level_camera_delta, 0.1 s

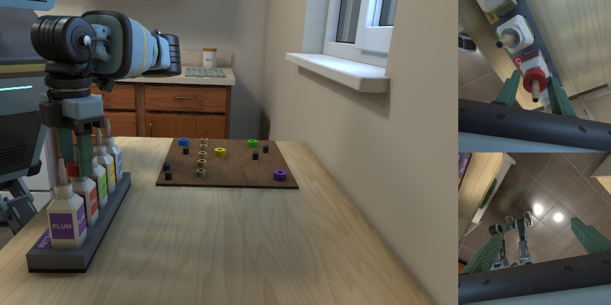R -540 113 454, 0 100 0, -60 0 -80, 110. L -254 230 580, 0 100 0, 80 0 -60, 44. Base. Camera 1153, 1 32 95, 100 -4 0

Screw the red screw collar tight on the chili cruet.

R500499500 L501499499501442501500 B500500500
